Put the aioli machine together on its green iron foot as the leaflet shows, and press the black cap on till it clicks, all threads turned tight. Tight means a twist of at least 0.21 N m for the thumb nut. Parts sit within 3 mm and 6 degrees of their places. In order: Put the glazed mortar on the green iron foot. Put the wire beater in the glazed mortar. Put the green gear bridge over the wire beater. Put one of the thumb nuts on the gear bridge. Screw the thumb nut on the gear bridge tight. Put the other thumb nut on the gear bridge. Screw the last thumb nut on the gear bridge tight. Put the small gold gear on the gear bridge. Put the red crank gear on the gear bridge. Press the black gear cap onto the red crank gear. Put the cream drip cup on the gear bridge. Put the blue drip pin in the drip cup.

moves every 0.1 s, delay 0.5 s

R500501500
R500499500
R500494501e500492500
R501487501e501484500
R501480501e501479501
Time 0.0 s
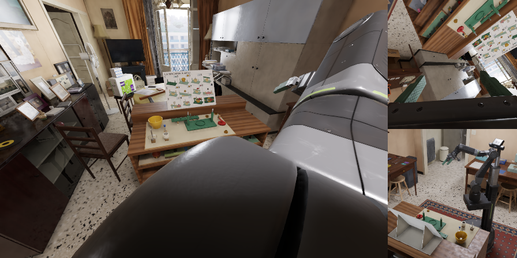C535 R582544355505553585412462529110e505521248

R500475500e501479501
R500477500e500479500
R500481500e500479500
R500480501e500479500
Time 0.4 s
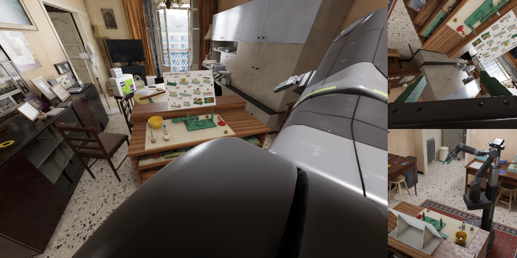C535 R582543355505553585412462529110e505522248

R500480501e500479500
R500480500e500479500
R501481500e500479501
R501481501e500479500
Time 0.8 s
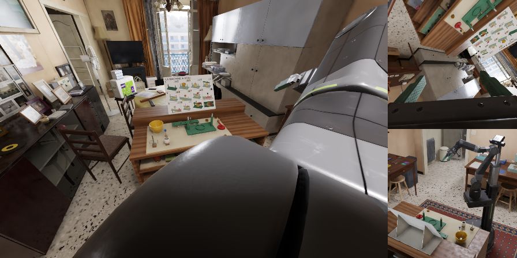C535 R582542355505553585412462529110e506522248

R500482501e500479500
R500485500e500479500
R500491500e500484500
hold
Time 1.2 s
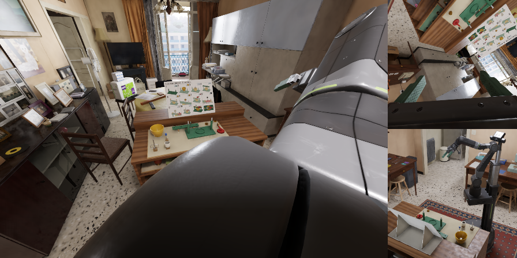C535 R582542355505553585412462529110e506522248

hold
hold
hold
hold
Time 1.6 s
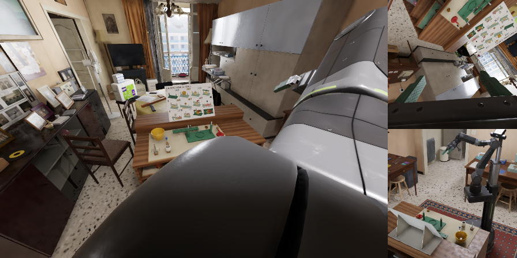C535 R582543355505553585412462529110e505522248

hold
R502501499499501500500
R505502497498502501500
R509502494497504501500
R513502490495506501500
R516502486494509502500
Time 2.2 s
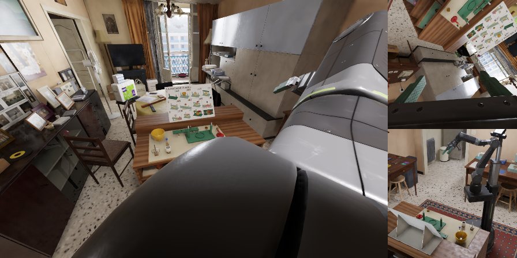C535 R582544355505553585412462529110e505521248

R519502482493511502500
R523501477491514502500
R527502469490517503500
R529508462490519504500
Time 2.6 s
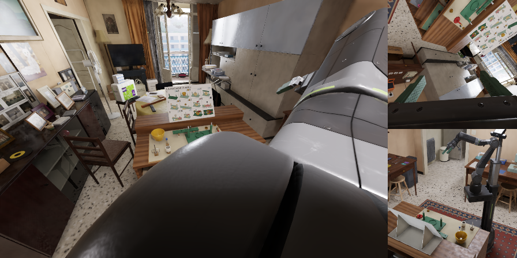C535 R585544353508556582414463534110e505520249

R521519462492515504500
R506531472497506504500
R494539483502498504500
R486542490507494503500
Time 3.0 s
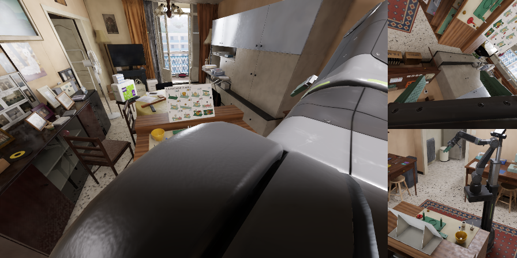C535 R593544344520565573423465553110e505520250

R483542493510493502500
R482540495512495500500
R482537498515497499500
R481535504517498499500
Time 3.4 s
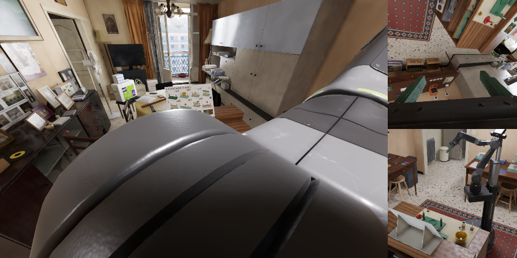C535 R599553330526572564434464567110e501521253

R480531519519498502500
R474527538519495509500
R468523550517492516500
R463520552514491520500
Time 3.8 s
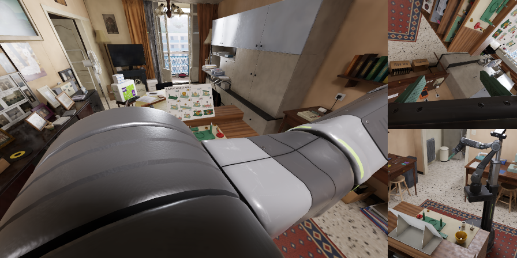C535 R592570327519561577430454554110e492523258

R460518548510491522500
R457518543508492523500
R459517540506495524500
R472512540504503526500
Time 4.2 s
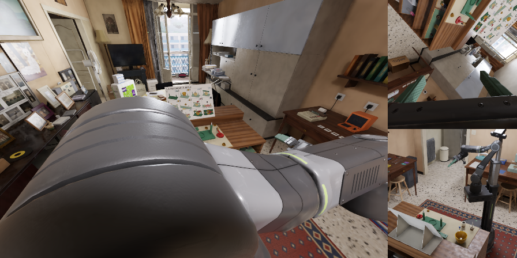C535 R582583338512538592432436535110e491523262

R495504540502515531500
R516496535501524534500
R528491528501528535500
R530490521502529535500
